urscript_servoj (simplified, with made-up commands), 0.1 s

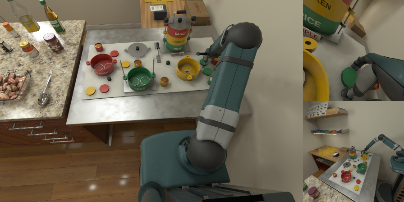R joints 24 55 86 2 0, 676 -255 24, 0 0 -100, 92 -40 0, 69, tips 15 4 124, 24 88 125, 7 88 125. Torso joints 712. Base. Head -4 62. Camera 3 168 764, 47 -3 -88, -7 -100 0
servoj([0.4143, 0.9529, 1.4989, 0.0409, -0.0024])
rq_move(72)
set_thumb([0.015, 0.004, 0.124])
set_index([0.024, 0.088, 0.125])
set_middle([0.007, 0.088, 0.125])
set_torso([0.712])
set_base([0.000, 0.000, 0.0000])
set_head([-0.0745, 1.0860])

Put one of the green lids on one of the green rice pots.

servoj([0.4139, 0.9535, 1.4967, 0.0463, -0.0015])
rq_move(102)
set_thumb([0.015, 0.011, 0.124])
set_index([0.024, 0.082, 0.125])
set_middle([0.007, 0.083, 0.125])
